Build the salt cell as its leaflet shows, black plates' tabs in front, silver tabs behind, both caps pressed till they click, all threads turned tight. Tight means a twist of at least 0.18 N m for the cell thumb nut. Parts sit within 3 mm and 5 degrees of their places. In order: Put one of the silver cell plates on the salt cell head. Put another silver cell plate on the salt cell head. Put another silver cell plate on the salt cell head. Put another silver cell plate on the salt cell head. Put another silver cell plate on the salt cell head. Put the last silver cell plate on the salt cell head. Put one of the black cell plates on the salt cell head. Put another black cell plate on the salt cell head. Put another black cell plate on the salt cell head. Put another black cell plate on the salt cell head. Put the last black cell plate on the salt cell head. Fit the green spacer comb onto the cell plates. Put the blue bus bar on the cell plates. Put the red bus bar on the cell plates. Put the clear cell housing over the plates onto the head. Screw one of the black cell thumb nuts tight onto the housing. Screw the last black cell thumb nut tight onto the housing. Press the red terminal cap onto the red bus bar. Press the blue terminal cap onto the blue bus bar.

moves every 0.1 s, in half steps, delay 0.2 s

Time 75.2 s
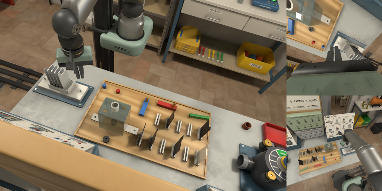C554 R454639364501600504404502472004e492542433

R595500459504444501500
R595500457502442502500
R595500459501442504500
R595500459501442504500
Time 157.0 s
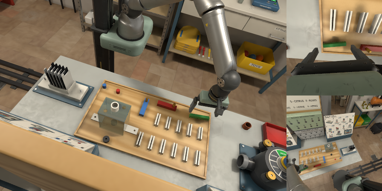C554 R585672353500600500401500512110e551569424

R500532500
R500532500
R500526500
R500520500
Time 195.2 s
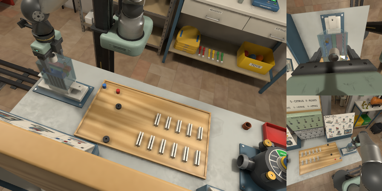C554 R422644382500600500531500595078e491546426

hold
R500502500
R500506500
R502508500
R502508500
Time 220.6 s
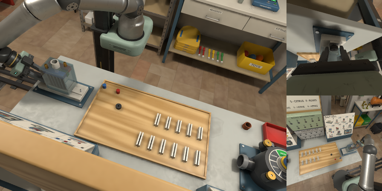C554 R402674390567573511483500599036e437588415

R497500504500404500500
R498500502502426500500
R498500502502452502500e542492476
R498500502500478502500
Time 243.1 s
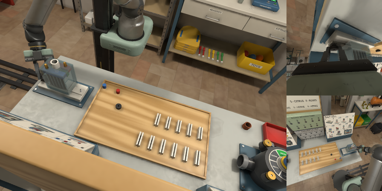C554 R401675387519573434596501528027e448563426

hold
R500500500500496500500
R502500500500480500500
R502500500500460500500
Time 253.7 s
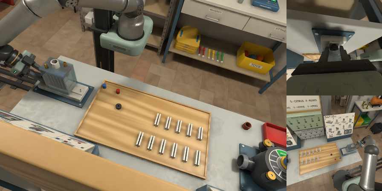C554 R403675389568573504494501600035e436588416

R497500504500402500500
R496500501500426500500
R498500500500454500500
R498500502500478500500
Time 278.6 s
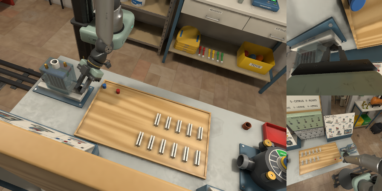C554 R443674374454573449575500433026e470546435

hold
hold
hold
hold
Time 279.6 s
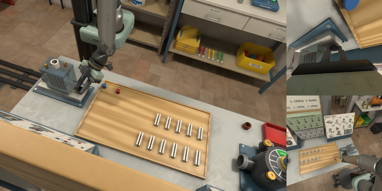C554 R443674374448573456565501424026e473547434

R497502504498584498500e492536454
R497502506498594500500
R499502506498596500500
R499502508498598500500
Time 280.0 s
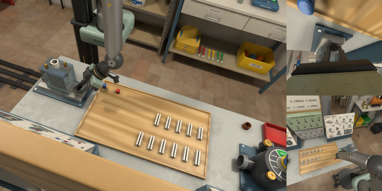C554 R443674375433573491514501401025e474554426

R501502508498598502500e469556451
R503502506498598502500e458554456
R503502506498598502500
R505502507500598502500
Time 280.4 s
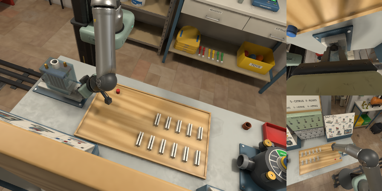C554 R443674376445573539443501418025e469565415

R505502505500596502500
R505502505500586502500
R506502503500562502500
R504502503500538502500
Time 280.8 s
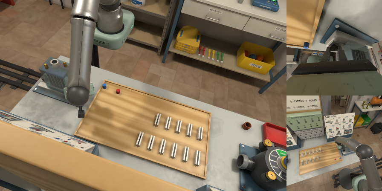C554 R444674377486573567402501479025e458575408

R504502503500518502500
hold
hold
R500500500500500500500
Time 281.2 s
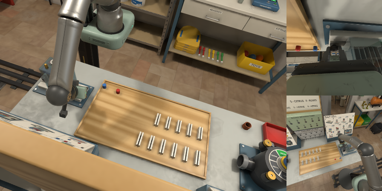C554 R444674377508573567401501511025e453576408

hold
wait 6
R500500500500500500511
hold
R500500500500498500500
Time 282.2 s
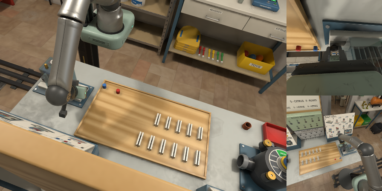C554 R444674377508573567401501512030e453577408

R498500502500484502500
R499502504500466502500
R498502502500438502500
R494500499500410500500
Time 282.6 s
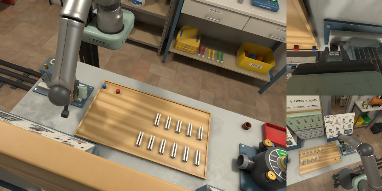C554 R444675377502573568400500503036e454576408

R494498497500396500500
R493496495500392502500
R495498495500392502500e544444543
R497498494500390502500
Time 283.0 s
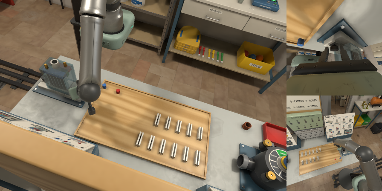C554 R443675377459574554421500439036e465571410

R497498492500390500500
R499498492500392500500
R499500494498400500500e512450556
R503500494498410500500
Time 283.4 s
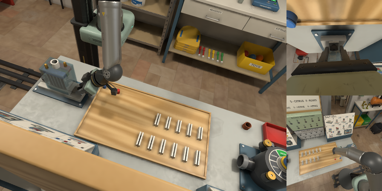C554 R442674375432573506492500400036e474558421

R505500497500424500500e518470541
R504500499500442500500
R502500500500466500500
R500500500500486500500
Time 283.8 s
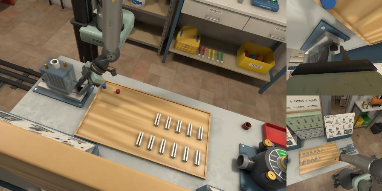C554 R443674374442573464553500415036e477549432

hold
hold
hold
hold
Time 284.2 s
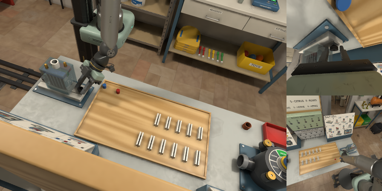C554 R443674374447573458562500421036e477548434

R498500500500500500464
hold
R500500500
hold
R500500500500502500500
R500500500500514500500
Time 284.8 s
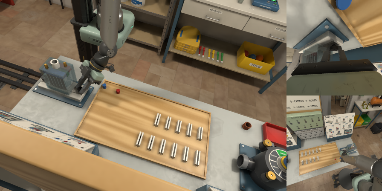C554 R443674374447573458562500421025e476548434

R498500500500530500500
R498500500500552500500e503518476
R498500502498570500500
R497500504498582500500
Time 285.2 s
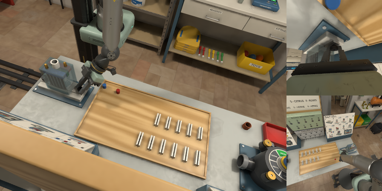C554 R443674375440573468548500412025e478549433

R499500504498588502500
R499500504498592502500e481548447
R501500504498592502500
R501500504498592502500
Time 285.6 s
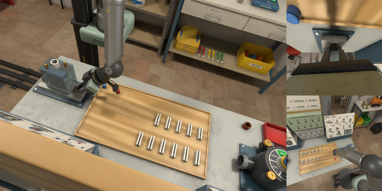C554 R442675376433573511485501401025e477556423

R503500505498592502500
R503500505500592502500
R504500503500592502500e450544469
R506500503500590502500
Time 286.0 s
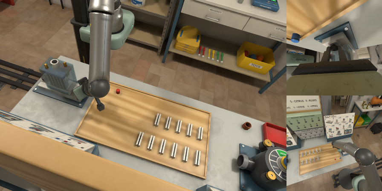C554 R443675377456573552424501435025e471568413

R506500501500586502500
R504500501500568502500
R502500500500544502500
R502500500500522500500
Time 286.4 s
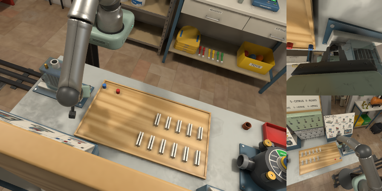C554 R444675377498573568400500497025e459576408

hold
hold
R500500500500500500511
hold
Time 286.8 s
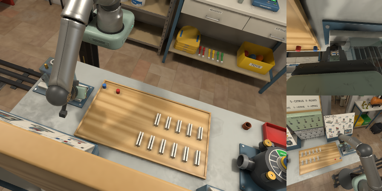C554 R444675377508573568401500512025e456577407

hold
R498500502500486502500
R498500502500466502500
R498500500500438500500
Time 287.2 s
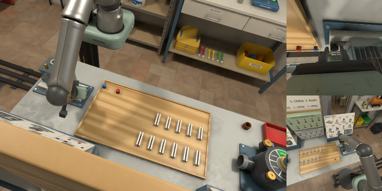C554 R444675377507573568401500511036e456577407

R494500499500412500500
R494500499500398500500e555462524
R494498497500392502500
R495498495500392502500
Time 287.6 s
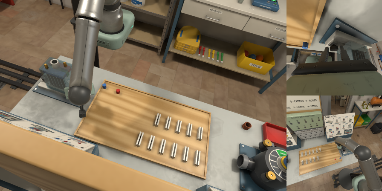C554 R443675377472573562409500458036e464574409

R497498494500390500500e539440552
R497498492500390500500
R499498492500392502500
R503500494500400500500e516450557
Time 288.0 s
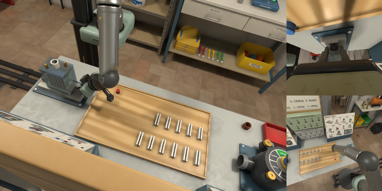C554 R442674376435573521469500405036e474562418

R503500494500410500500e521460551
R501500496498424500500e534472543
R506500499500442500500
R502500500500460500500
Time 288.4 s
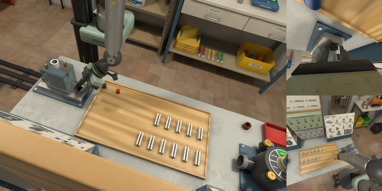C554 R442674374438573472541500409036e480551430

R498500500500482498500
R500500500500496500500
hold
hold
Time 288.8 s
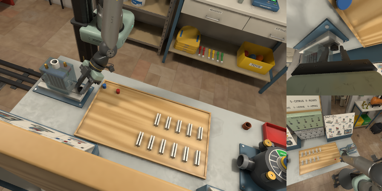C554 R443674374447573458562500421036e481548434

R500500500500500500464
hold
hold
hold
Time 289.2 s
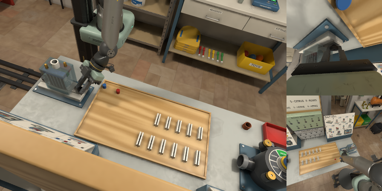C554 R443675374446573458562500421025e481548434

R500500500500504500500
R500500500500518500500
R498500500500536500500e510512487
R498500500498554500500e491518475
R498500502498568500500
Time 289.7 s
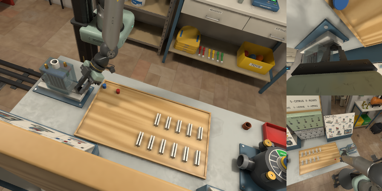C554 R443675374444573461557500418025e483549434

R497500504498580500500
R497500504498588500500
R499500506498590500500e477548446
R501500506498592502500
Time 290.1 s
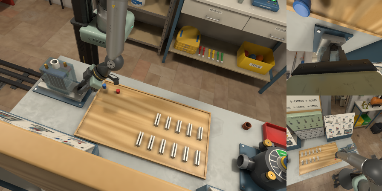C554 R442675375432573494509500400025e481554426

R501500506498592502500
R501502506498592502500
R503502506500592502500
R503502505500592502500
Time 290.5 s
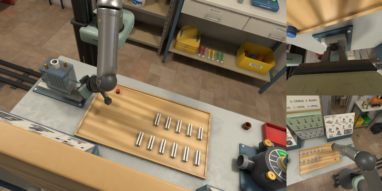C554 R443675376445573539443500418025e475565415

R505502505500590502500
R506502503500586502500e441526486
R504502503500568502500
R504502503500544502500
